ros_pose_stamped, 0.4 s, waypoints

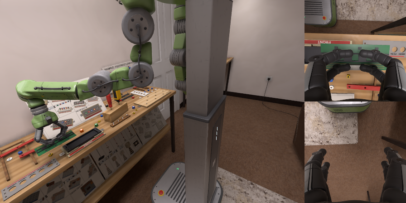R 66 -428 622, 0 0 -100, 100 -1 0, 126, tips 18 -74 147, 18 74 147, -18 74 147, -18 -74 147. L 431 522 924, -20 1 -98, -1 100 1, 11, tips 18 15 129, 18 -12 127, -18 -18 130, -18 18 130. Base. Camera -275 609 1330, 60 -68 -43, -78 -62 -9
right_pose: {position: {x: 0.0656, y: -0.4281, z: 0.6220}, orientation: {x: -0.709, y: -0.705, z: -0.001, w: 0.002}}
right_gripper: {position: 0.1261}
right_thumb: {thumb_x: 0.0184, thumb_y: -0.0739, thumb_z: 0.1467}
right_index: {index_x: 0.0184, index_y: 0.0737, index_z: 0.1467}
right_middle: {middle_x: -0.0184, middle_y: 0.0737, middle_z: 0.1467}
right_ring: {ring_x: -0.0184, ring_y: -0.0737, ring_z: 0.1467}
left_pose: {position: {x: 0.4306, y: 0.5223, z: 0.9236}, orientation: {x: 0.005, y: -0.995, z: -0.005, w: 0.100}}
left_gripper: {position: 0.0114}
left_thumb: {thumb_x: 0.0184, thumb_y: 0.0154, thumb_z: 0.1286}
left_index: {index_x: 0.0184, index_y: -0.0120, index_z: 0.1269}
left_middle: {middle_x: -0.0184, middle_y: -0.0176, middle_z: 0.1297}
left_ring: {ring_x: -0.0184, ring_y: 0.0179, ring_z: 0.1296}
base: {forward: 0.0000, left: 0.0000, turn_left: 0.000}

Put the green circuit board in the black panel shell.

right_pose: {position: {x: 0.0689, y: -0.4234, z: 0.6247}, orientation: {x: -0.709, y: -0.705, z: 0.004, w: 0.001}}
right_thumb: {thumb_x: 0.0184, thumb_y: -0.0738, thumb_z: 0.1467}
right_index: {index_x: 0.0184, index_y: 0.0736, index_z: 0.1467}
right_middle: {middle_x: -0.0184, middle_y: 0.0736, middle_z: 0.1467}
right_ring: {ring_x: -0.0184, ring_y: -0.0736, ring_z: 0.1467}
left_pose: {position: {x: 0.4391, y: 0.5306, z: 0.9167}, orientation: {x: 0.004, y: -0.994, z: 0.000, w: 0.105}}
left_gripper: {position: 0.0118}
left_thumb: {thumb_x: 0.0184, thumb_y: 0.0155, thumb_z: 0.1286}
left_index: {index_x: 0.0184, index_y: -0.0123, index_z: 0.1267}
left_middle: {middle_x: -0.0184, middle_y: -0.0108, middle_z: 0.1268}
left_ring: {ring_x: -0.0184, ring_y: 0.0120, ring_z: 0.1266}
base: {forward: 0.0006, left: 0.0006, turn_left: 0.000}
